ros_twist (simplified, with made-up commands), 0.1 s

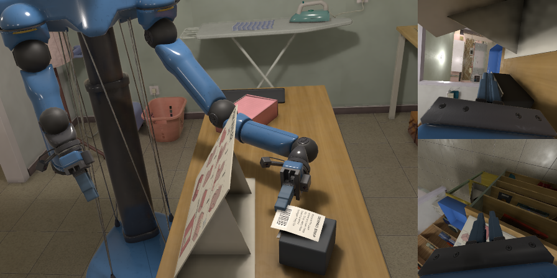R 547 -108 129, 51 23 -83, -86 11 -50, 12. L 764 343 103, 72 -68 -18, -13 12 -98, 0. Base. Camera 1501 -5 749, -85 21 -48, 29 95 -10

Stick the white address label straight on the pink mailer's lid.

right_twist: {linear: {x: 0.000, y: 0.000, z: 0.000}, angular: {x: 0.00, y: 0.00, z: 0.00}}
right_gripper: {position: 0.012}
left_twist: {linear: {x: 0.020, y: 0.022, z: 0.103}, angular: {x: 0.00, y: 0.00, z: 0.00}}
left_gripper: {position: 0.000}
cmd_vel: {linear: {x: 0.000, y: 0.000}, angular: {z: 0.00}}
